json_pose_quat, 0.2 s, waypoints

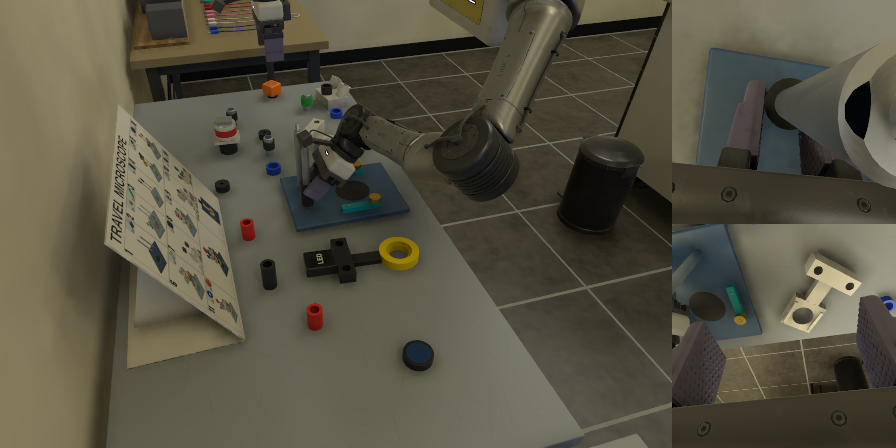R 489 -83 296, 0 0 -100, 0 -100 0, 94. L 461 150 67, 65 -1 -76, -1 -100 0, 27. Base. Camera 645 1016 694, -21 -74 -64, -96 27 -1
{"right": {"position": [0.489, -0.083, 0.296], "rotation": [0.000, 1.000, 0.000, 0.000], "gripper": 0.094}, "left": {"position": [0.461, 0.150, 0.067], "rotation": [0.001, 0.937, -0.004, 0.349], "gripper": 0.027}, "base": [0.000, 0.000, 0.000]}

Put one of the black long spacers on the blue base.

{"left": {"position": [0.460, 0.151, 0.055], "rotation": [0.002, 0.937, -0.005, 0.349], "gripper": 0.020}}
